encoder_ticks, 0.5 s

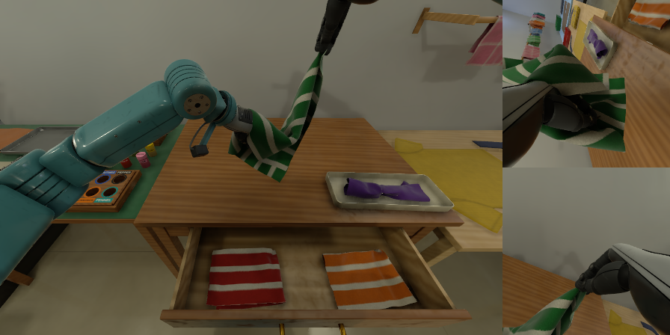R joints 127 32 -81 94 60 -88 78, 616 -142 1239, 39 10 -92, 89 -28 35, 0, tips 13 49 124, 21 48 125, 2 50 127. L joints 87 22 -62 99 59 -71 -22, 587 9 1030, 55 9 -83, -16 99 0, 0, tips 15 -44 125, 22 -52 126, 3 -45 125. Torso joints 246. Base. Head 0 42. Camera 177 0 1306, 74 0 -67, 0 -100 0
3495,2409,1124,3114,2734,1045,2939,0,13,49,124,21,48,125,2,50,127,3041,2300,1341,3174,2720,1244,1803,0,15,-44,125,22,-52,126,3,-45,125,246,0,0,2048,2049,2527

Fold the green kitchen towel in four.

3406,2500,1138,3208,2729,1166,2972,0,19,77,110,19,29,115,5,37,119,3121,2314,1408,3050,2990,1125,1572,0,19,-74,110,19,-31,116,6,-37,119,247,0,0,2048,2049,2527
